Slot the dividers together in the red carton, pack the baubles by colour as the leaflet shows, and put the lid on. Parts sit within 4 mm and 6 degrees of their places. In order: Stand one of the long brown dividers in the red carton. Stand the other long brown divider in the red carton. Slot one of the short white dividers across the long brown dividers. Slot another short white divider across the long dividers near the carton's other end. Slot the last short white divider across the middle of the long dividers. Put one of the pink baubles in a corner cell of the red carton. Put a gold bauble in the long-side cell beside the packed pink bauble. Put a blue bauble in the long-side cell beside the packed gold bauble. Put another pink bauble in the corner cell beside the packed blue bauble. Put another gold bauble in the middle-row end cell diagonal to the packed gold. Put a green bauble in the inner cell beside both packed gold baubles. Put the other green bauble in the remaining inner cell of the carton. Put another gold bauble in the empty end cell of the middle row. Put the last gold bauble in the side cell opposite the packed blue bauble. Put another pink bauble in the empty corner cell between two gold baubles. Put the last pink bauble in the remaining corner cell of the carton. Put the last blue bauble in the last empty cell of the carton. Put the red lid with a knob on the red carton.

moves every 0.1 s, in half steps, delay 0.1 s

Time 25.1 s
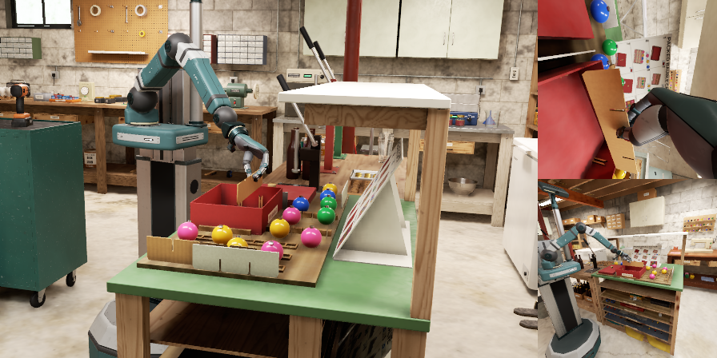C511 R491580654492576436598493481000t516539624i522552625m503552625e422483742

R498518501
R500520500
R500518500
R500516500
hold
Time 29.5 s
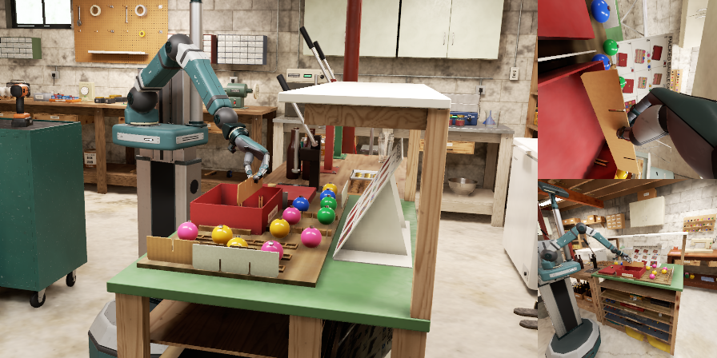C511 R492582654492577437598494480000t515539624i521551626m503552625e423484742

R498520501
R500518500
R500510500
hold
hold
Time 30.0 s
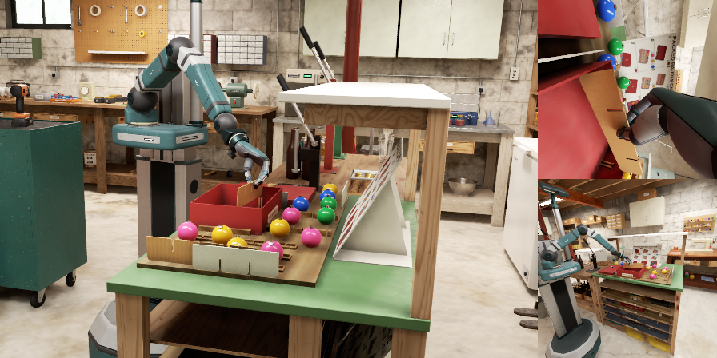C511 R492585654492577437598494480000t515539624i521551626m503552625e424486741

hold
R501488497503502501500
R501476497505502501500
R502470499506502503500
R503472501506502503500
R503482501
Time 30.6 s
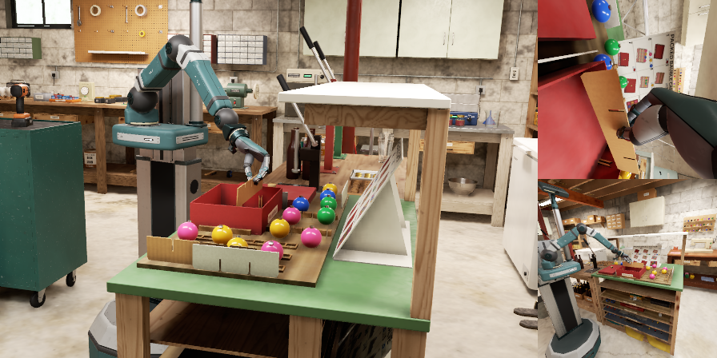C511 R492580654490579440598496479000t515539624i521551626m503553625e423484742

hold
hold
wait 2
R498500501
R498502501496500498500
R497504502494498497500
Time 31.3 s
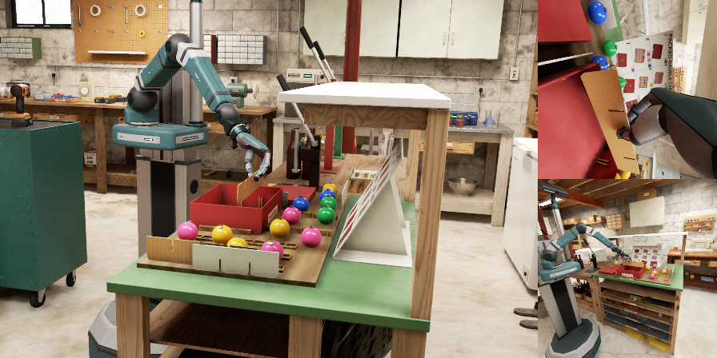C511 R492579654491579440598496479000t515539624i521551626m503553625e422483742

R497504502495498499500
R498506501496498498500
R498512501497500499500
R498516501
R500518500
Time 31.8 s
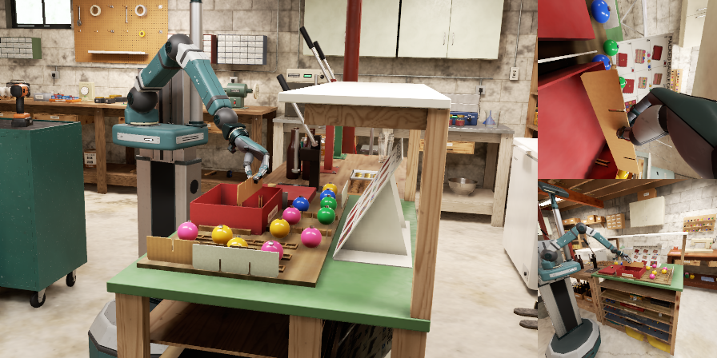C511 R492582654492577437598494480000t515539624i521551626m503553625e423484742

R500518500
R500516500
R500510500i499489495m501496499
hold
hold
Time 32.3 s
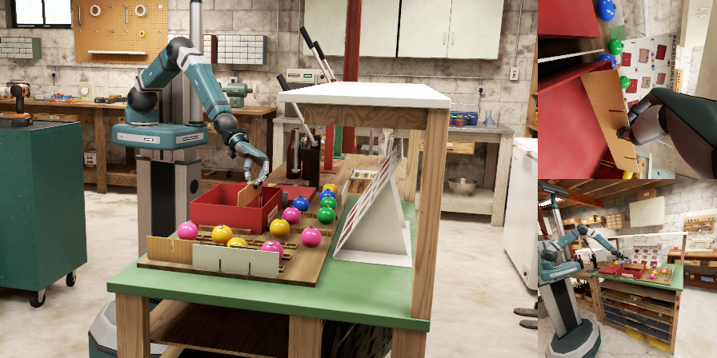C511 R492585654492577437598494480000t515539624i520551625m504553626e424486741

hold
R498512501
R498526501
R500534500
R500534500
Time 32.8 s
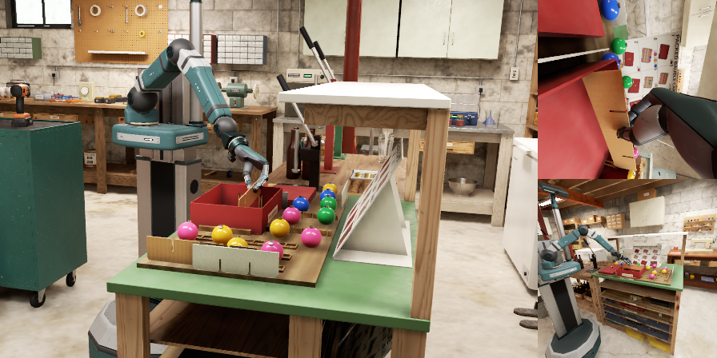C511 R492590654492577437598494480000t514539624i520551625m504553626e425489739

R498536501
R498534501
R498528501
R500520500
R500512500
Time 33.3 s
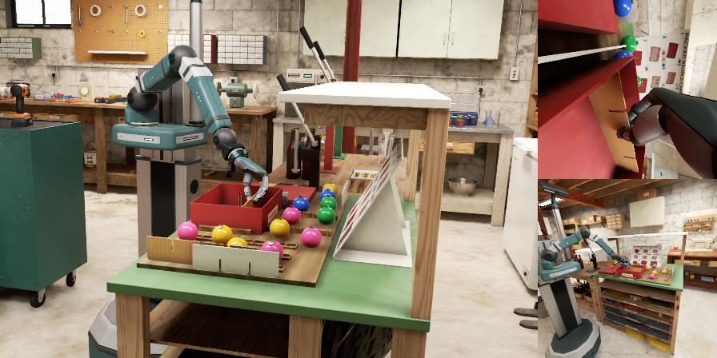C511 R491598654492577437598494480000t514539624i520551625m504553626e427494737

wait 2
Rt501508498i500495498m500498499
Rt501500500i500499500m500499500
Rt500498500i500502500m500502500
Rt500496500i500504500m500504500
Rt500490499i500513499m500511499
Rt501486499i500517499m500514499
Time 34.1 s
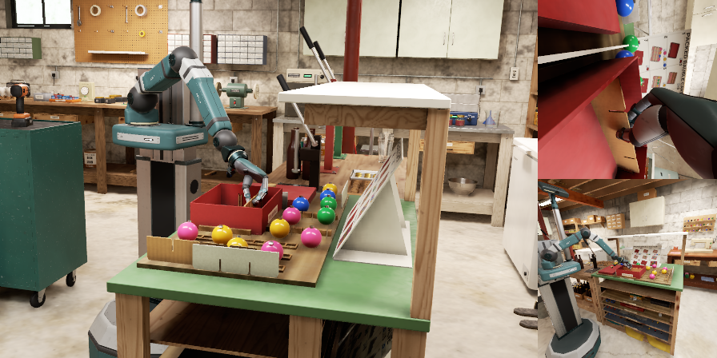C511 R491599654492577437598494480004t514536624i520554625m504555626e427495737

Rt501492500i500512500m500511500
Rm500505500
hold
Ri501499500
hold
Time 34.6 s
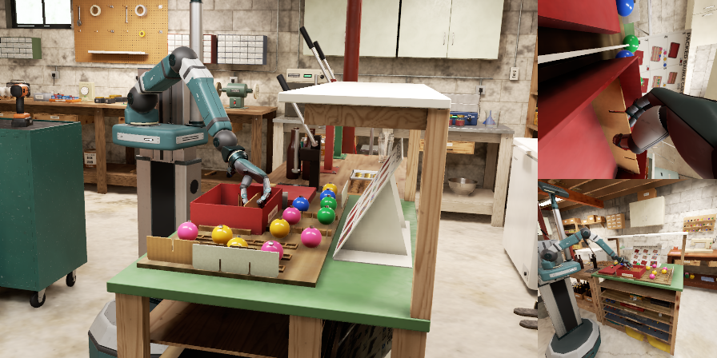C511 R491599654492577437598494480026t515526624i521568625m504567625e427495737

hold
R500490500
R500472500
R499458498502502499500
R498452497502504496500
R497456490505508492500
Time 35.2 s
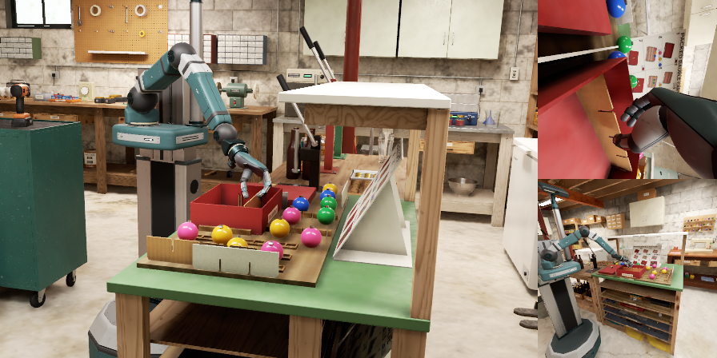C511 R491591653492578438597493479026t515526624i521567625m504567625e425490739

R494470482510516485500
R492482475512520481500
R493490472513522478500
R493496472515524477500
R493498472515524477500
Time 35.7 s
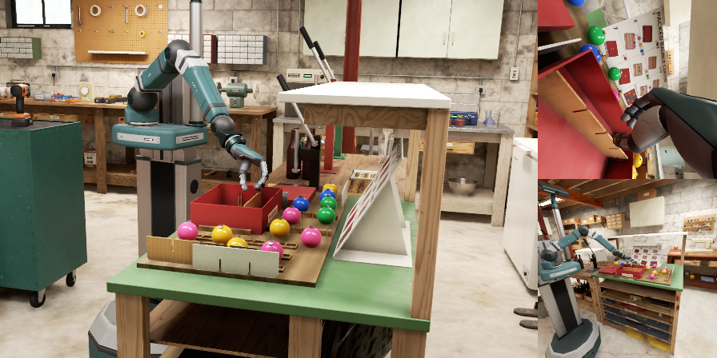C511 R490586647496586449589480460026t515526624i521567625m504567625e423490737

R492498470515524477500
R492496470514522476500
R493498472514522476500
R491498473514522476500
R491498473514522476500
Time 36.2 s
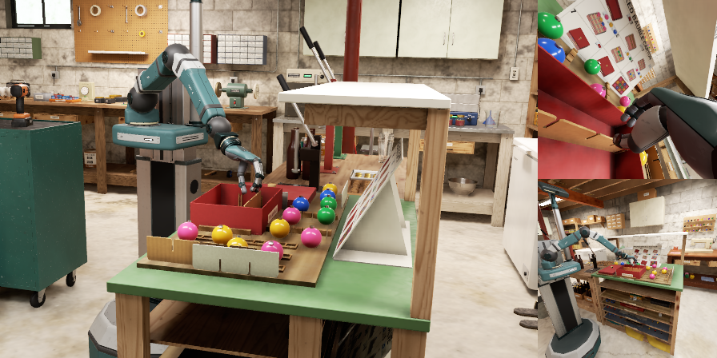C511 R488586640506592461572469438026t515526624i521567625m504567625e421493734

R491498473514522476500
R490498471512522477500
R490498471511522475500
R490498471512522474500
R491500473512522474500
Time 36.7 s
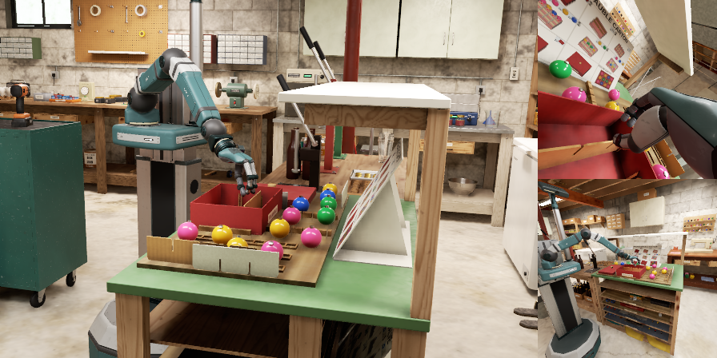C511 R487586633521593470549464420026t515526624i521567625m504567625e419497730

R491498473512522474500
R490500471511520475500
R490498471511520475500
R489500474512520474500
R489500474512520474500
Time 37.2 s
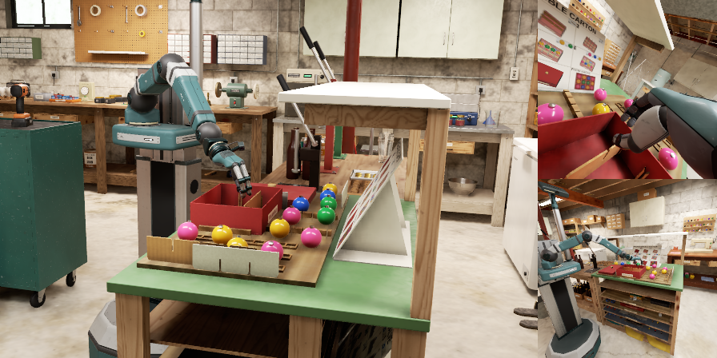C511 R485586625538589476523466409026t515526624i521567625m504567625e418502727

R490498471511520472500
R490500471511520472500
R488502472511520472500
R488500472511520472500
R488500472511520472500
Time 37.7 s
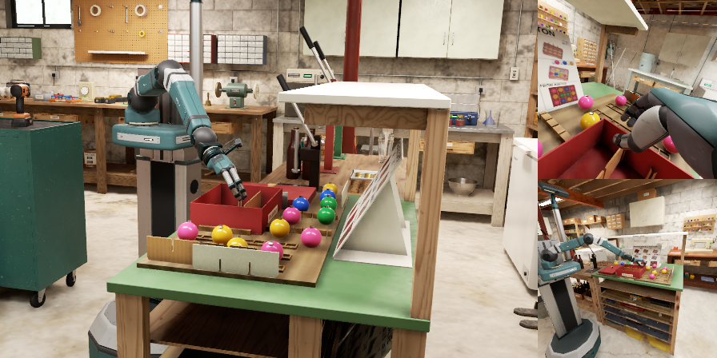C511 R483585618555580476496474403026t515526624i521567625m504567625e416507724

R490500471511520472500
R491502473510518473500
R490502476510518473500
R490502476510518473500
R491500477509516476500
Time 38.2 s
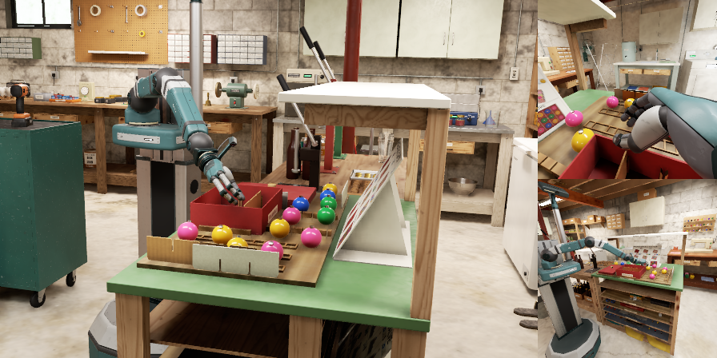C511 R482585610570566473474489404026t515526624i521567625m504567625e415514722

R492500482506512483500
R494498490503508489500
hold
hold
hold
B506500500
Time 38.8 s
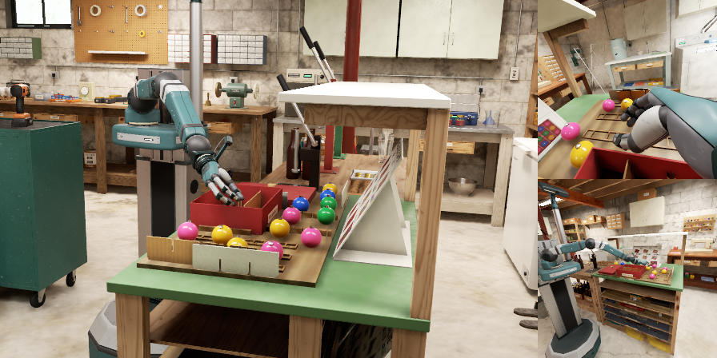C511 R481585608574561471468495406026t515526624i521567625m504567625e415516721

R500500500 B518500500
B532500500
B543500499
B551500499
B558500500
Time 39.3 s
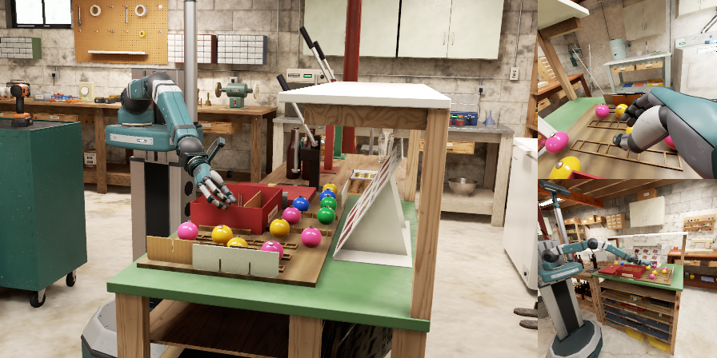C511 R473585594574561471467494406026t515526624i521567625m504567625e406516704

B562500500
B563500499
B560500499
R501498502500500500500 B555500499
B548500499
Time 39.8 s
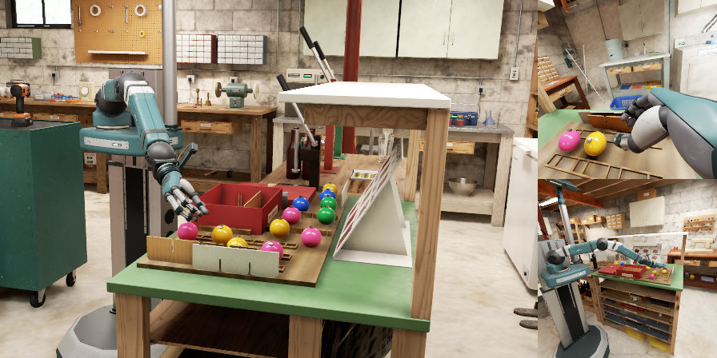C511 R458585564574561471467495406026t515526624i521567625m504567625e390516675

B538500500
B526500500
B514500500
R499498503
hold
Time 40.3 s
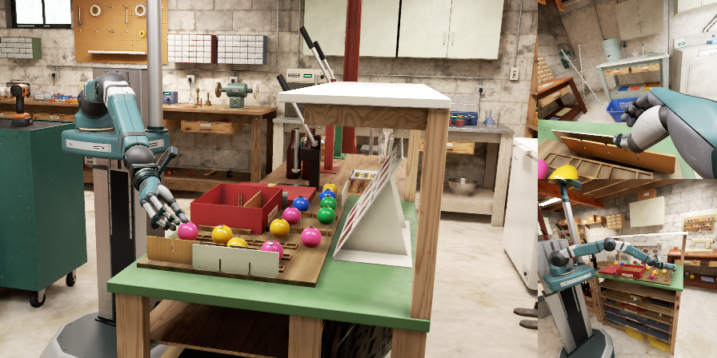C511 R450585551574561471467495406026t515526624i521567625m504567625e384517664

hold
hold
R500502500
R504514507
R507528512499500498500
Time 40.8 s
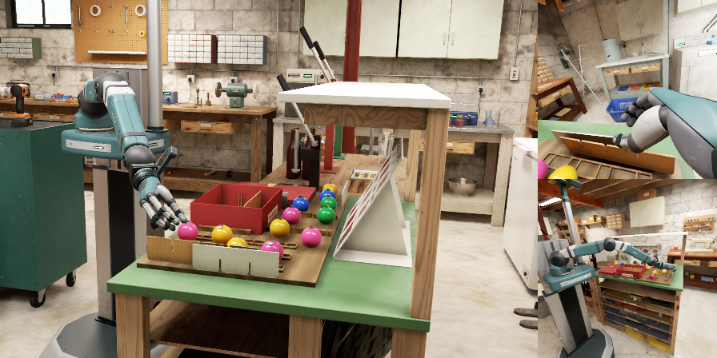C511 R451585551574561471467495406026t515526624i521567625m504567625e385517664

R505546509
R502556503500500500500
R501550502
R500536500
R498518501
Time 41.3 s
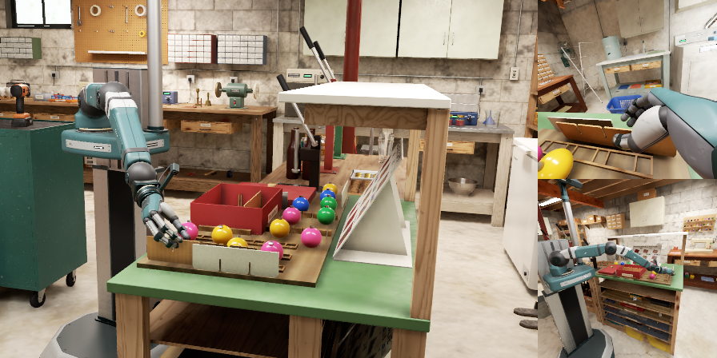C511 R452598553574560471468495405026t515526624i521567625m504567625e386526664

hold
hold
hold
Rt500505500i500496500m500495500
hold
Rt500505500i500496500
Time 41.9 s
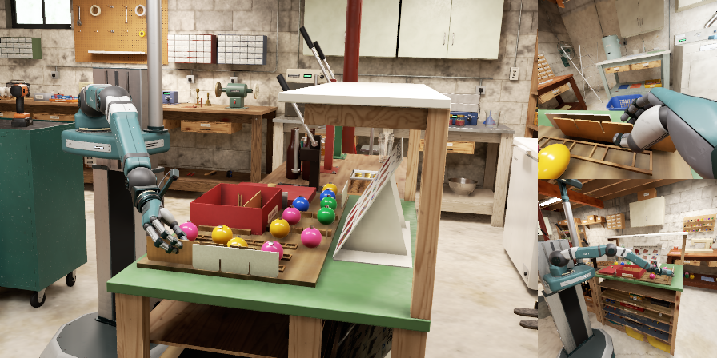C511 R452599553574560471468495406020t515529624i521565625m504564625e386527664

Rt500504500i500495500m500495500
Rt500504500i500495500m500495500
Rt500504500i500495500
Rt500504500i500495500m500495500
Rt499504500i500495500m500495500
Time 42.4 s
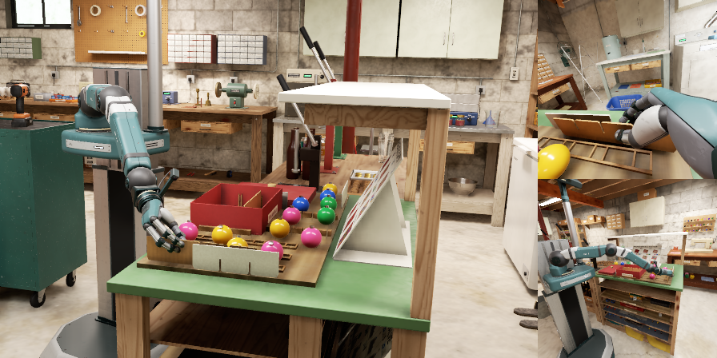C511 R452599553574560471468495406008t516535624i521558625m504557625e386527664

Rt499504500i500495500m500495500
Rt500505500i500495500m500495500
R500498500t500505500i500495500m500498500
R500484500t501505498i499497499m501498499
R501468502t501511496i499494497m501497498
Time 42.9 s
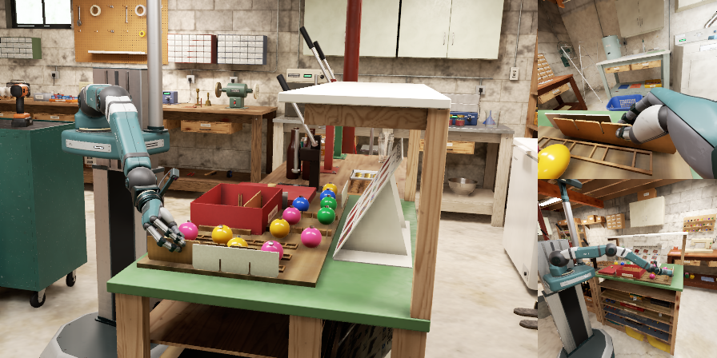C511 R452598553574560471468495406000t515538625i521553626m504553626e386526664

R503444512500500500500t502516493i499491495m501495497
R508428525500498500500
R515430549500494500500t501515494i499489496m500494497
R522442573500492500500
R528456586500490500500
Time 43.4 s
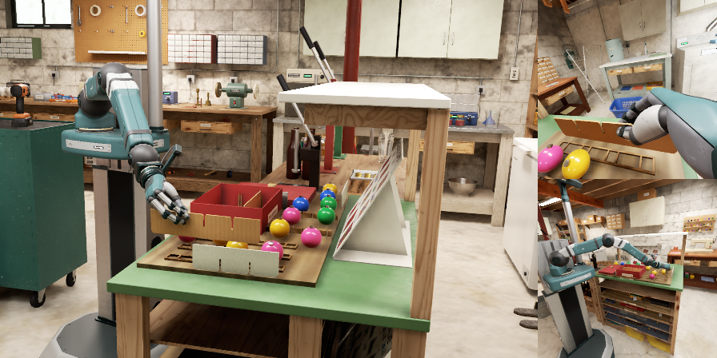C511 R454582563576560473471494405000t515540624i521553625m504553625e386504669

R530470594501490502500
R532480597501488502500
R533486599500488500500
R536490600502488499500
R536494600503488501500
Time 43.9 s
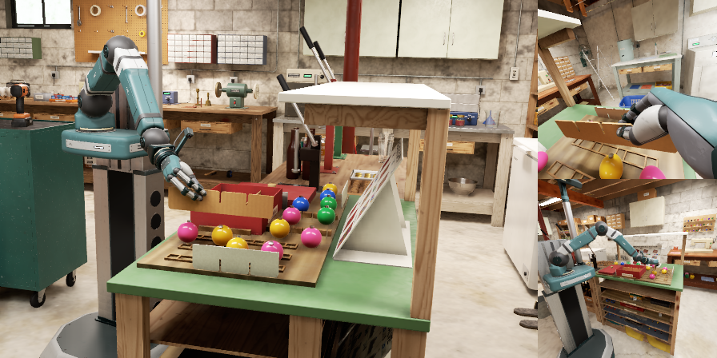C511 R462576589578560481481494402000t515540624i521552626m504553625e389487680

R534498601501486502500
R535500602500486500500
R535502602502486499500
R536502600500486500500
R535500598500484500500
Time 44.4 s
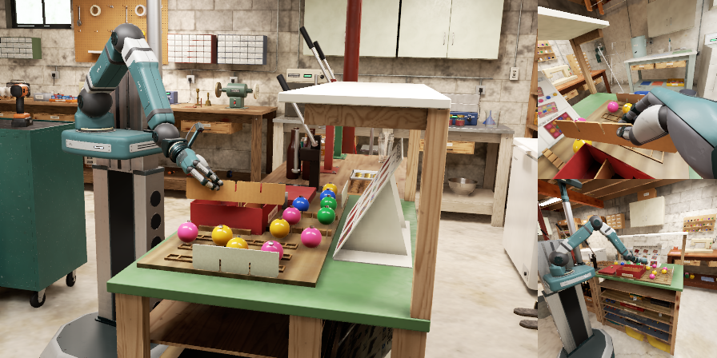C511 R470576616579560491493494400000t515540624i521552626m504553625e392479690

R534500601500484500500
R534500601500484500500
R533500599502484499500
R533500599503484501500
R534500601501482502500
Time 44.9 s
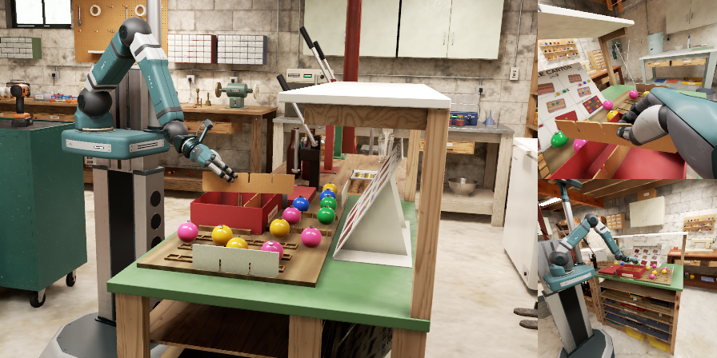C511 R478576645580560505510495401000t515540624i521552626m504553625e395474700

R532498597500482500500
R531500591500484500500
R524500572500486500500
R516500551500490500500
R510500529
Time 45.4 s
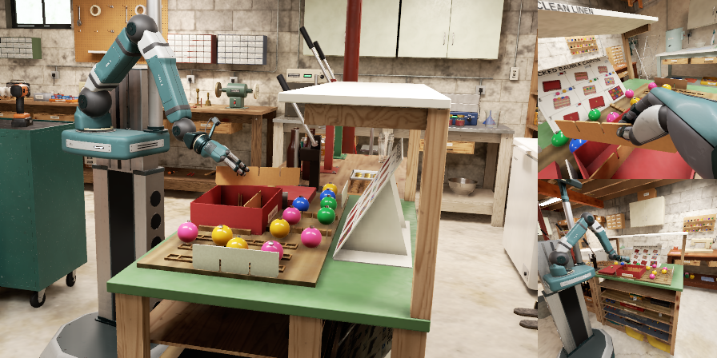C511 R484576664578561513521494402000t515540624i521552626m504553625e398471707

hold
hold
hold
B500500499
B500500491
B500500475
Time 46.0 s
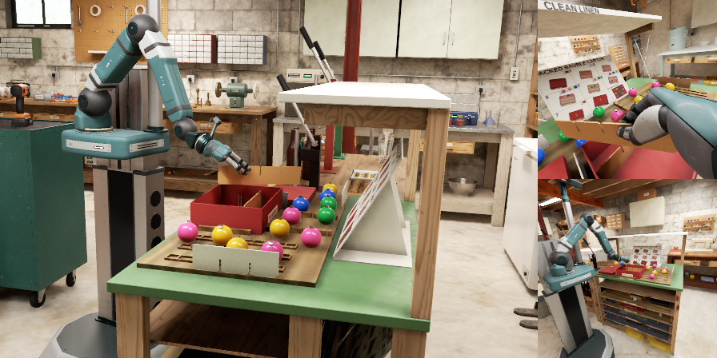C511 R484576664578561513521495402000t515540624i521552626m504553625e398471708

R497500499 B500500458
R496500498 B500500445
B500500438
B500500435
B500500438
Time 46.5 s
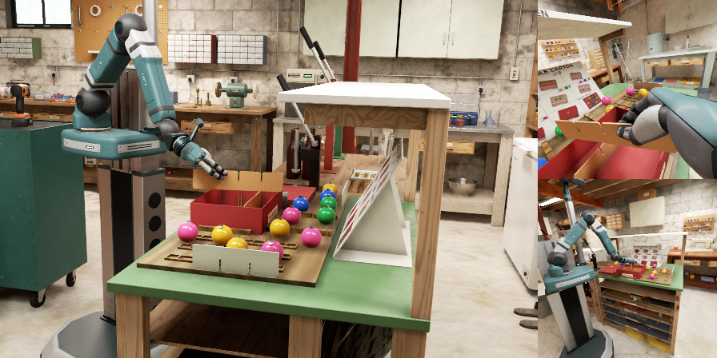C511 R463576639579561497501495400000t515540624i521552626m504553625e388471700

B500500445
B500500458
B500500474
R501498502
B504500504
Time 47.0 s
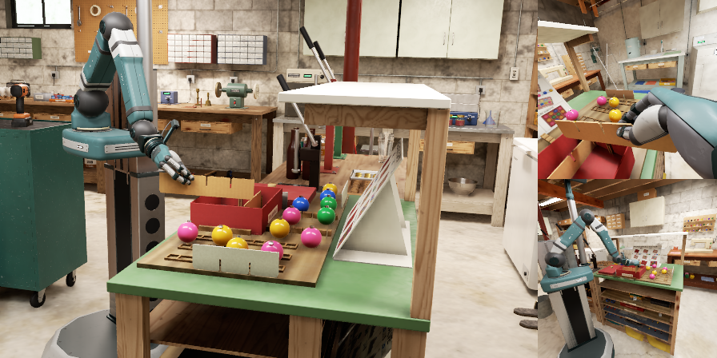C511 R446576626578560487487495401000t515540624i521552626m504553625e380471696

R501500502 B510500511
B515500516
B520500521
B526501526
B532501532
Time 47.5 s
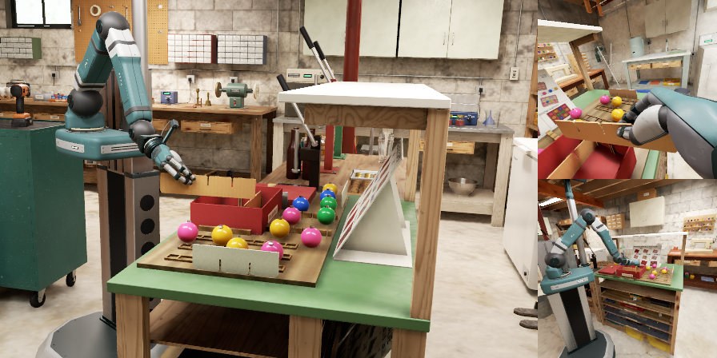C511 R449576626579561493495495400000t515540624i521552626m504553625e377471691

R500500500 B537501535
B541502540
B546502546
B551502549
B555503553
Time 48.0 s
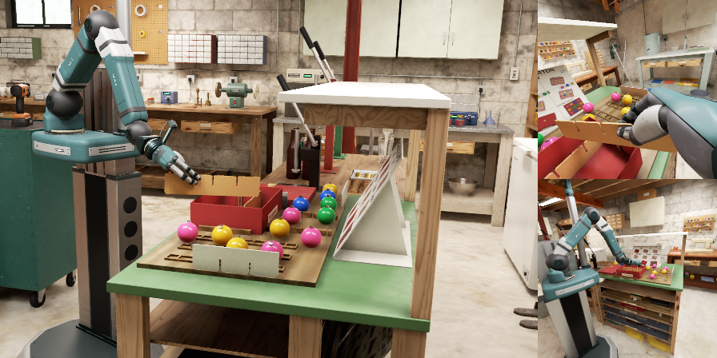C511 R451576626579561505510495401000t515540624i521552626m504553625e371471678

B558503557
R504500502500500500500 B561503559
B564504563
B567504566
R500500500 B569504566
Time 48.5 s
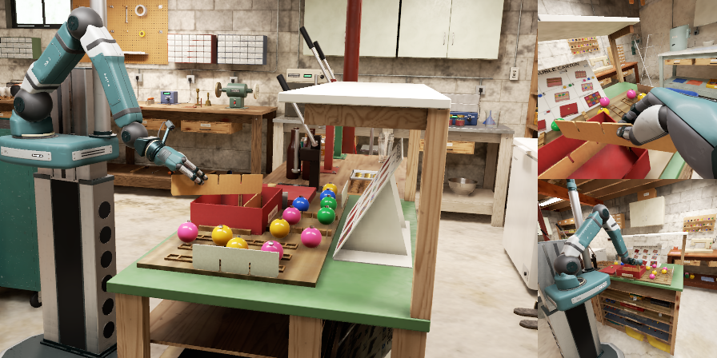C511 R456576627576560524533495406000t515540624i521552626m504553625e365471659

B571505568
B572505571
B573505570
R500500500 B573505570
Rt501514495 B573505570
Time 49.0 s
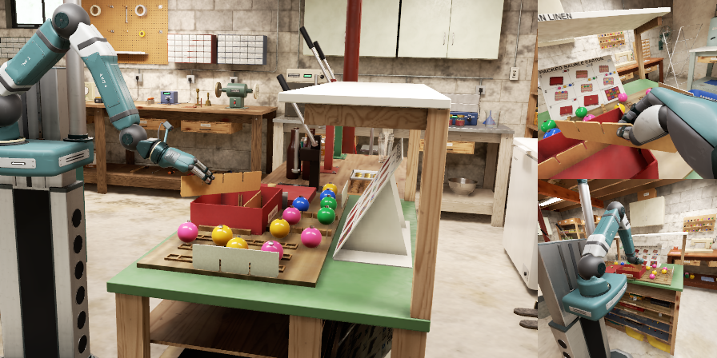C511 R461576628567560543557495418000t515540624i521552626m504553625e365471635

B572505570
B571505569
B570505568
B568505565
B566505563
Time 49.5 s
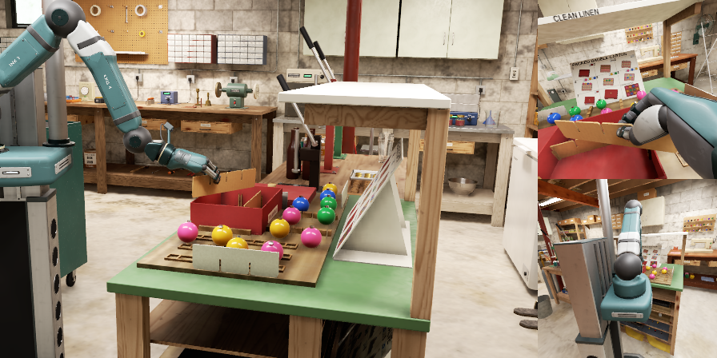C511 R465576631553560560577495437000t515539624i521552625m504552625e371471612

B563504559
B560504556
B556504554
B552503550
B548503544
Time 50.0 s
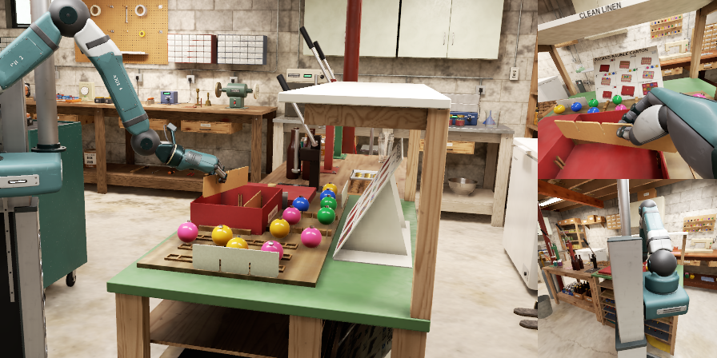C511 R468576634539560570589495455000t515539624i521552625m504552625e380471595

B543503540
R500500500 B538502535
B533502529
B528501524
B523501518
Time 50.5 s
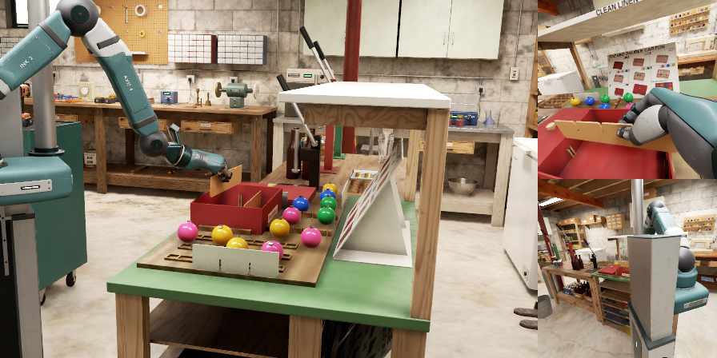C511 R469576637528560574595495468000t515539624i521552625m504552625e388471585

R501498497 B518501513
B512501509
B506501504
R498500501
hold
